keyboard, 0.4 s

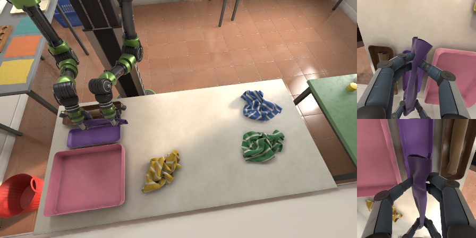R -509 845 389, 0 100 2, -15 -2 99, 10, tips 0 -14 144, 12 15 146, -12 12 145. L -356 845 412, -1 100 4, 15 4 -99, 2, tips 0 8 144, 12 -10 147, -12 -11 146. Base. Camera 1057, -1 90 44, 100 1 0

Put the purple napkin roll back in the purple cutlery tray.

R> x10 L> x2 B -2 -15 0.0
